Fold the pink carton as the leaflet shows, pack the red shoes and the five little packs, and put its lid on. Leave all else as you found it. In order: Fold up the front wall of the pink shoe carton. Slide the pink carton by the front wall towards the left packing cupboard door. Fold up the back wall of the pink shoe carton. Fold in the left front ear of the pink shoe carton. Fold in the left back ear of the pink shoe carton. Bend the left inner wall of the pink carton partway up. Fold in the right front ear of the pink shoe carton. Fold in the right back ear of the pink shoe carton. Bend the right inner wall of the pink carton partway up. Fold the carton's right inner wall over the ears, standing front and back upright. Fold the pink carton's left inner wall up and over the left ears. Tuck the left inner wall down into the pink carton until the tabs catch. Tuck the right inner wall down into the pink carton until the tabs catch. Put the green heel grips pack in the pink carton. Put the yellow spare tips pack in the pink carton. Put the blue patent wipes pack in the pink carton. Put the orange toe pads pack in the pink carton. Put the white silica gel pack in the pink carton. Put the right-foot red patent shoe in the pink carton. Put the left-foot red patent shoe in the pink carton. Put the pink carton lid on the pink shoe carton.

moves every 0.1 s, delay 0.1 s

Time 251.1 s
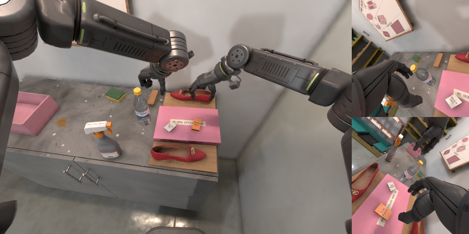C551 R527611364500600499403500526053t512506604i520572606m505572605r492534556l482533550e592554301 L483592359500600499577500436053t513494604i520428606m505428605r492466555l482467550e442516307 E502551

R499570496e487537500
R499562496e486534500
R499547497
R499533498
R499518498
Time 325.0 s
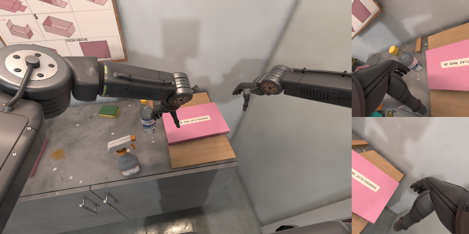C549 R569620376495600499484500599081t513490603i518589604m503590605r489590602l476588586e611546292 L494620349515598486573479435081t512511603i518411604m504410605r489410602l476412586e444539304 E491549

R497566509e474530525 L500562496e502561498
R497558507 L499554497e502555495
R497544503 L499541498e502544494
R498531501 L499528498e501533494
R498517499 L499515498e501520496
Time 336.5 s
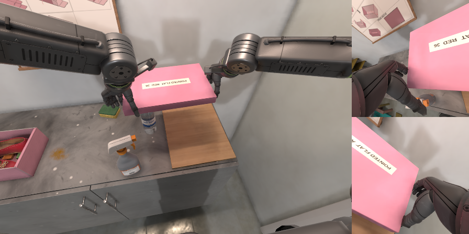C549 R533590364495600499489500599067t508499604i516581604m503577605r489577602l476579590e602533300 L464587337515598486571480432081t512511603i517418606m504410605r489410602l476412586e418508285 E491549

Li503505501 B500507500
B500514500
B500522500
B500530500
B500537500
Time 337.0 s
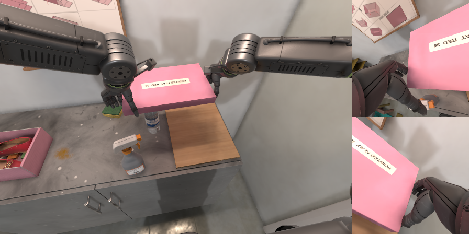C549 R532590364495600499489500599067t508499604i516581604m503577605r489577602l476579590e602533301 L464587337514598486571480432081t512511603i517417606m504410605r489410602l476412586e418508285 E491549

Li504505501 B500543500
B500548500
Li504506501 B500553500
B500558500
B499563500
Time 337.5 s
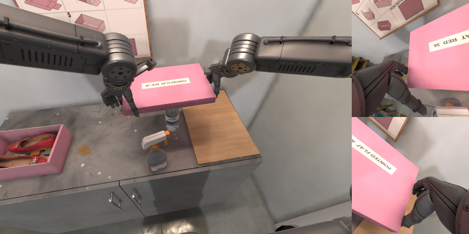C549 R533590364495600499489500599067t508499604i516581604m503577605r489577602l476579590e604533301 L464587337515598486571480432081t512511603i518417606m504410605r489410602l476412586e421508286 E491549

B499567500
Li503507502 B500569500
B500571500
B500573500
B500573500
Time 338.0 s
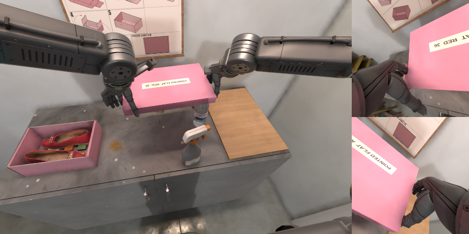C549 R533590364495600499489500599067t508499604i516581604m503577605r489577602l476579590e605533301 L464587337515598486571480432081t512511603i517418606m504410605r489410602l476412586e422508286 E491549

B500573500
Li503506501 B499572501
Li503505501 B499571500
B500568500
Li503504501 B500564500
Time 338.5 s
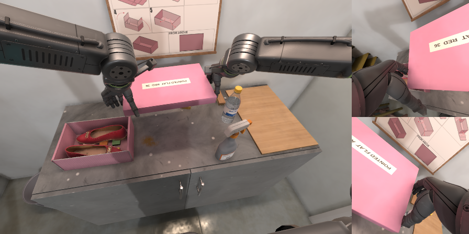C549 R533589364495600499489500599067t508499604i516581604m503577605r489577602l476579590e606533301 L464587337515598486571480432081t512511603i517418606m504410605r489410602l476412586e422508286 E491549

B500560500
B500556500
Li503504501 B500551500
B500545500
B500539500
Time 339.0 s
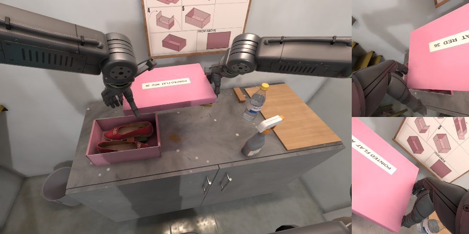C549 R533589364495600499489500599067t508499604i516581604m503577605r489577602l476579590e605533301 L464587337515598486571479432081t512511603i517417606m504410605r489410602l476412586e421508286 E491549

B500533500
Li503504501 B500526500
B500518500
B500510500
Li503504501
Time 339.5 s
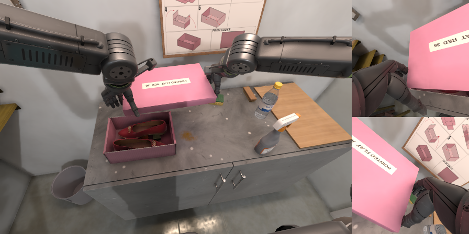C549 R533589364495600499489500599067t508500604i516581604m503577605r489577602l476579590e603533301 L465587337515598486571479432081t512511603i518417606m504410605r489410602l476412586e420508286 E491549

hold
hold
Li503504501
hold
hold
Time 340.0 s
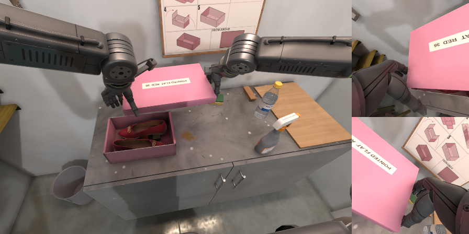C549 R533590364495600499489500599067t508500604i516581604m503577605r489577602l476579590e601533300 L464587337515598486571480432081t512511603i518416606m504410605r489410602l476412586e418508285 E491549

hold
hold
hold
hold
Li503505501
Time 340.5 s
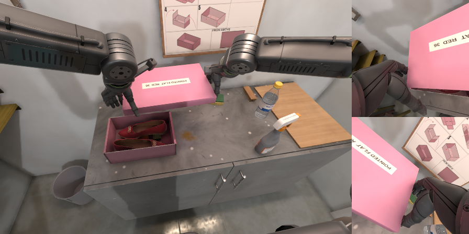C549 R533590364495600499489500599067t508500604i516581604m503577605r489577602l476579590e601533300 L464587337515598486571480432081t512511603i518416606m504410605r489410602l476412586e418508285 E491549

hold
hold
Li503505501
hold
Li503506501
hold
Li503507502
hold
Li502508502
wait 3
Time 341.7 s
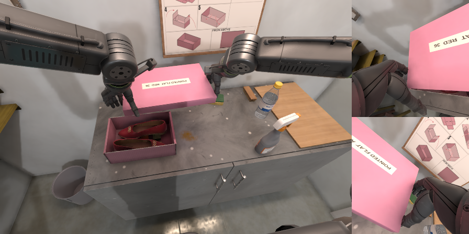C549 R533590364495600499489500599067t508500604i516581604m503577605r489577602l476579590e602533300 L464587337515598486571480432081t512511603i517418606m504410605r489410602l476412586e418508285 E491549

Li503506501
hold
hold
hold
Li504506501
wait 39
R494502497 L499502498
R491506495 L495506496
R484514492500500500500 L488514494500502499500
R477522489500501500500 L480523492
R469531485 L472532489500503500500
R462539482501502500500 L465540486500503500500
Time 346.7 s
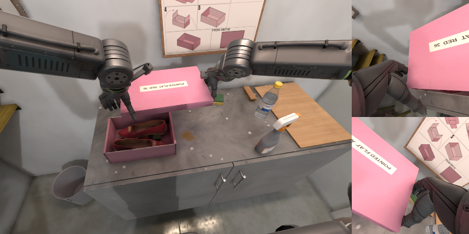C549 R530593363495600499489500599067t508500604i516581604m503577605r489577602l476579590e600534302 L461590336515598486570480432081t512511603i517418606m504410605r489410602l476412586e415509285 E491549

R458544479e468517525 L461545484500503500500
R456547477501502500500e463519526 L459548483500504499500e462535493
R456547477e460521526 L458548483e458544490
R456547478e458525524 L459548483e457547487
R460542480500501500500e460525520 L463543485500503500500e461547485
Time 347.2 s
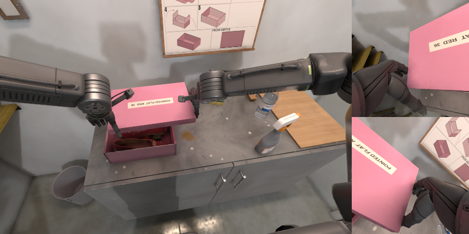C549 R516609356495600500492500600067t508500604i516581604m503577605r489577602l476579590e589540311 L447607331515598485568479430081t512511603i518418606m504410605r489410602l476412586e403519283 E491549

R465537482e464524516 L468537486e469539485
R473527485500501501500e472519512 L477528489e478531488
R481519489 L485520492501502500500e485522491
R488511493 L493511495e492513495
L498505497e495508497
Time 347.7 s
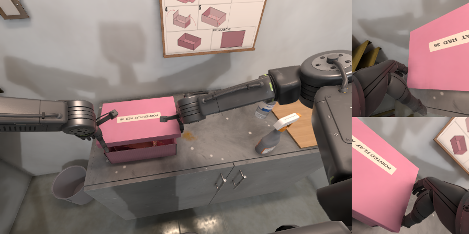C549 R505623350495600500494500600067t508500604i516581604m503577605r489577602l476579590e578548317 L435620327514598485567479429081t512511603i518418606m504410605r489410602l476412586e392533277 E491549

hold
hold
R498499498
hold
hold
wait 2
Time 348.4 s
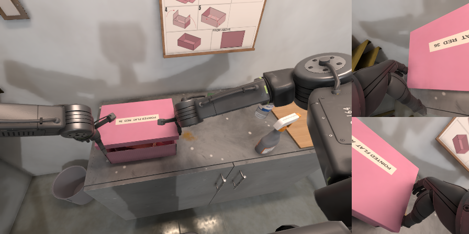C549 R503624350495600500494500600067t508500604i516581604m503577605r489577602l476579590e576549317 L433622326514598486567480429081t512511603i517418606m504410605r489410602l476412586e390535276 E491549

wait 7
Li503507501
hold
hold
Li503507502
hold
hold
Li503507501
hold
Li503506501
Li503505501
hold
Li503506501
hold
hold
hold
hold
hold
R498499499500500499500 L502500500499502499500
R496499501498500498500 L500501502498502498500
R494499503495500496500 L498503505495502496500e499507500
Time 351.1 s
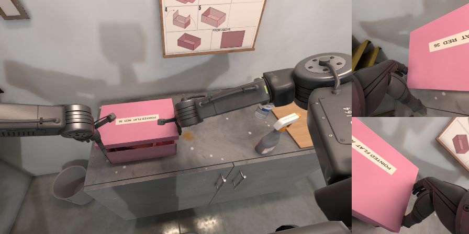C549 R503624350495600500494500600067t508500604i516581604m503577605r489577602l476579590e576549317 L433622326514598485567479429081t512511603i517418606m504410605r489410602l476412586e390535276 E491549

R492500506493500495500 L496507508493501495500e497514500
R491507506493500495500 L495514508492501495500e498518502
R492514505494500496500 L496520507494501496500e499522503
R495520502 L499523503e499525503
R499521499 L503523500
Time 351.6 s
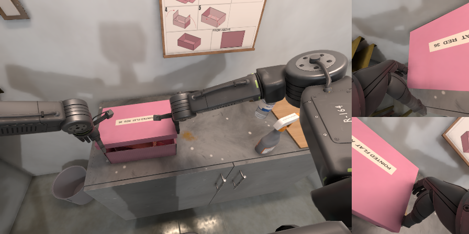C549 R502626352500600492495508600067t508500604i516581604m503577605r489577602l476579590e571549319 L431625329519596477566470431081t512511603i517418606m504410605r489410602l476412586e390540276 E491549

R503515496 L507516496
R507510492 L511510493
R509504491 L513504492
R509501490 L514501491
R504500494 L509500495
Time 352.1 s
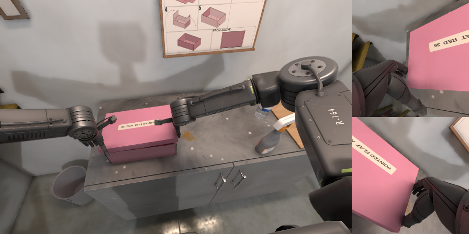C549 R503632351501600490495510599067t508500604i516581604m503577605r489577602l476579590e571552319 L433632328520595476565469431081t512511603i517418606m504410605r489410602l476412586e390546277 E491549

R499500498t505505501i502494501m500499500 L503500499i503507502
R496506500502499502500 L500503501502502501500
R496512500504499504500 L501507500504502503500
R498518498506499505500 L503511499505501504500
R499520498506500505500 L505513498506501505500i504506501
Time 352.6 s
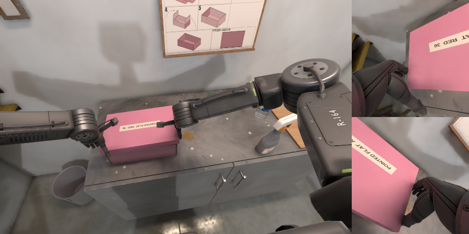C549 R504634350500600492495508600066t508501604i516581605m503577605r489577602l476579590e572553318 L434633327519596477566471430081t512511603i517418606m504410605r489410602l476412586e390546278 E491549

R500520497505500504500e499514499 L505513498i504505501
R499517498 L504514498
R499514498 L503512498i504504501
R498511498 L503511499
hold
